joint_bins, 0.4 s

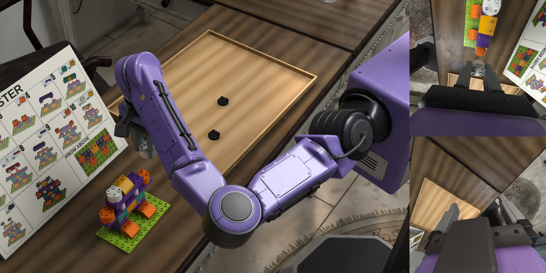R joints 134 30 46 60 91 118 -172, 594 -303 301, 0 0 -100, -52 -85 0, 94. L joints 145 95 52 109 -38 -135 -10, 401 477 168, 1 0 -100, 97 24 1, 30. Torso joints 641. Camera -311 977 1069, 51 -49 -71, -69 -73 0

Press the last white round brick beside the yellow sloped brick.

128 128 128 128 128 128 128 255 130 136 127 118 120 127 112 2 128
